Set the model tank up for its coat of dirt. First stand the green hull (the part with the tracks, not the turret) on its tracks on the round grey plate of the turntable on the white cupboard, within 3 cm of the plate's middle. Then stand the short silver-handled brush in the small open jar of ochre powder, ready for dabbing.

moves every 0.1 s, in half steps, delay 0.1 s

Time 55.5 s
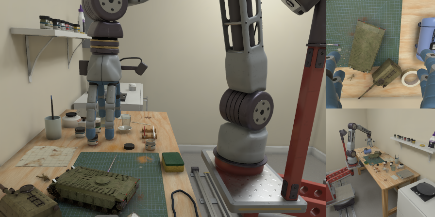C514 R469543386501600500507500400126t518426647i518574647m482574647r482426647e543442431

hold
R500506500500504500500
R501518502500512500500
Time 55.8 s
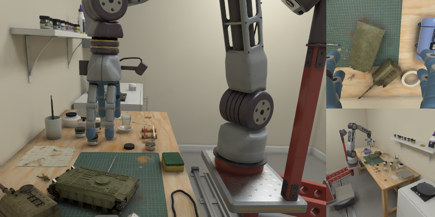C514 R469543386501600500507500400126t518426647i518574647m482574647r482426647e543442431

R501538504500524500500
R500556508500536500500
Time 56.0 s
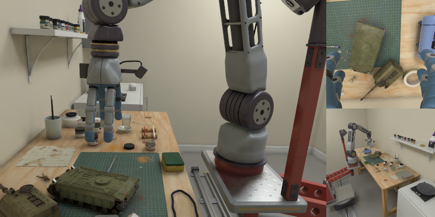C514 R470547386501600500498500400126t518426647i518574647m482574647r482426647e542443430

R501572518500540500500
R502580530500536500500
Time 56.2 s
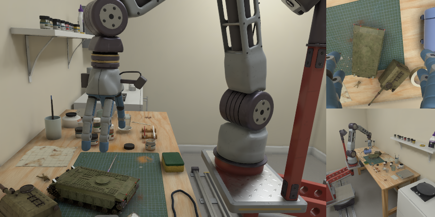C514 R469552387501600500487500401126t518426647i518574647m482574647r482426647e541443430

R505574538501526502500
R506562544501514502500
